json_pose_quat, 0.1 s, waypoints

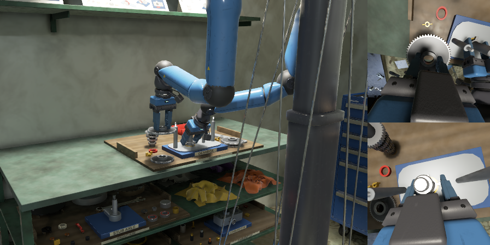R 466 47 58, 62 -1 -79, -2 -100 0, 57. L 418 217 155, 10 -1 -99, 0 -100 1, 42. Base. Camera -764 936 483, 80 -56 -22, -57 -82 1
{"right": {"position": [0.466, 0.047, 0.058], "rotation": [0.001, 0.945, -0.009, 0.327], "gripper": 0.057}, "left": {"position": [0.418, 0.217, 0.155], "rotation": [0.005, 0.999, 0.001, 0.050], "gripper": 0.042}, "base": [0.000, 0.000, 0.000]}

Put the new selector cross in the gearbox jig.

{"right": {"position": [0.465, 0.046, 0.058], "rotation": [0.000, 0.945, -0.009, 0.326], "gripper": 0.070}, "left": {"position": [0.418, 0.216, 0.157], "rotation": [0.000, 0.999, 0.000, 0.052], "gripper": 0.032}}
